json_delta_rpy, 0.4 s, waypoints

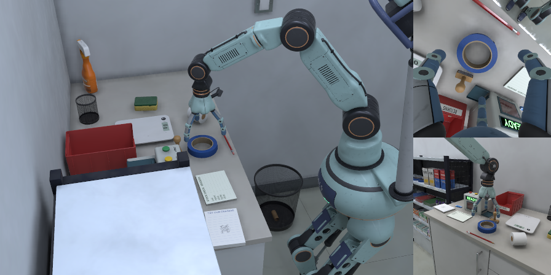R 467 -212 998, 0 0 -100, -6 100 0, 140, tips 0 -78 147, 67 39 147, -68 39 147. Camera 744 1243 2048, -16 -79 -59, -98 21 -2

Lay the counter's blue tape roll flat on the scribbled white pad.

{"arm": {"position": {"x": -0.6, "y": -17.3, "z": -47.8}, "rotation": {"roll": -0.1, "pitch": -0.3, "yaw": 8.6}, "grip": 0.98, "thumb": {"thumb_x": 0.0, "thumb_y": 0.7, "thumb_z": 0.4}, "index": {"index_x": 0.5, "index_y": -0.1, "index_z": 0.4}, "middle": {"middle_x": 0.0, "middle_y": -0.1, "middle_z": 0.1}}}
